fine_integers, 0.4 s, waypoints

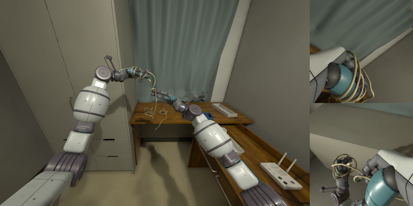R 785 -11 573, -31 86 40, 94 34 0, 57, tips 21 19 153, 29 96 155, 6 96 155. L 854 51 681, -9 -99 -12, -100 9 0, 0, tips 14 -49 153, 30 -60 154, 5 -63 154. Base. Head 0 23. Camera 179 0 769, 92 0 -39, 0 -100 0
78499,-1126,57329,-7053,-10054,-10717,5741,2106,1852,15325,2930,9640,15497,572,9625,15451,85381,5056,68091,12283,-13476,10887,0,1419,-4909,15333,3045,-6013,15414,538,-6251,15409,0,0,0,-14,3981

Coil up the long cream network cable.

78762,377,55388,-7946,-11373,-10298,2743,2108,3471,15330,2988,8201,15497,573,8222,15453,85388,5066,68104,12286,-13479,10886,0,2230,-6565,14818,2946,-5232,15107,590,-5819,15206,-2,-1,1,-6,3986
